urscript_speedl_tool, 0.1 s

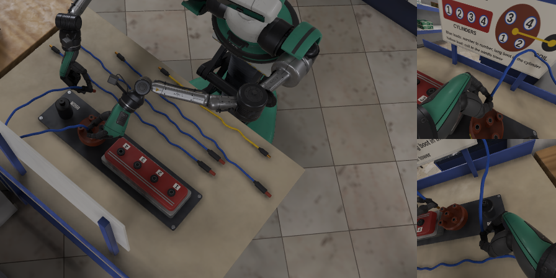R -265 1474 827, 64 66 -40, -77 47 -44, 4, tips 16 34 124, 16 62 126, 6 45 63, -10 43 55, -22 42 51. L -226 1423 647, -77 64 0, 0 0 100, 3, tips 15 -34 124, 16 -60 126, 7 -45 62, -10 -43 55, -22 -42 50. Base. Camera 1559, 9 91 41, 100 -10 0

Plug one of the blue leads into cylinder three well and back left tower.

speedl(in_tool([0.000, 0.000, 0.000, 0.00, 0.00, 0.00]), a=5) # right
rq_move(255) # right
set_thumb([0.000, 0.000, 0.000]) # right
set_index([0.000, 0.000, 0.000]) # right
set_middle([0.000, 0.000, 0.000]) # right
set_ring([0.000, 0.000, 0.000]) # right
set_little([0.000, 0.000, 0.000]) # right
speedl(in_tool([0.000, 0.000, 0.000, 0.00, 0.00, 0.00]), a=5) # left
rq_move(255) # left
set_thumb([0.000, 0.000, 0.000]) # left
set_index([0.000, 0.000, 0.000]) # left
set_middle([0.000, 0.000, 0.000]) # left
set_ring([0.000, 0.000, 0.000]) # left
set_little([0.000, 0.000, 0.000]) # left
set_base([0.000, 0.000, 0.00])
